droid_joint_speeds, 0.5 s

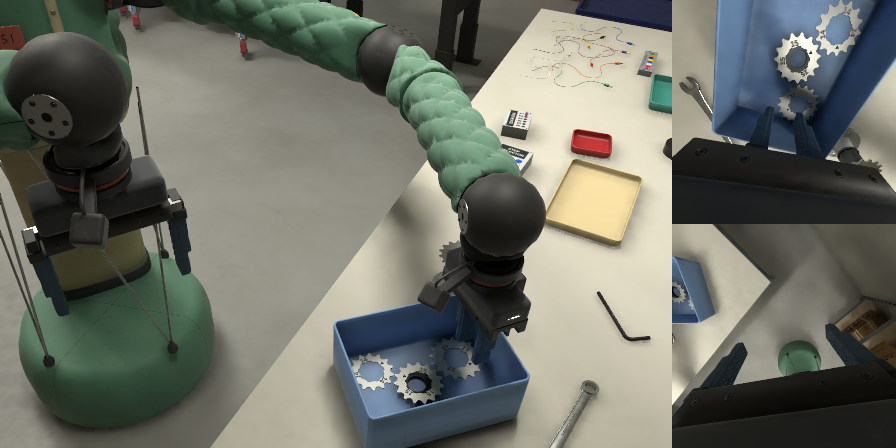R joints 100 22 -86 78 -83 99 -122, 887 -8 243, 0 0 -100, 0 -100 0, 110. L joints 80 35 -70 61 75 -98 -73, 1009 363 65, 0 0 -100, -99 12 0, 28. Torso joints 585. Camera 1383 -39 690, -67 37 -64, 48 88 1

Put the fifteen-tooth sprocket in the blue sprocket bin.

[0.00, 0.00, 0.00, 0.00, 0.00, 0.00, 0.00, 0.00, -0.09, 0.00, 0.01, -0.01, -0.04, 0.09, -0.01, 0.74, 0.000]
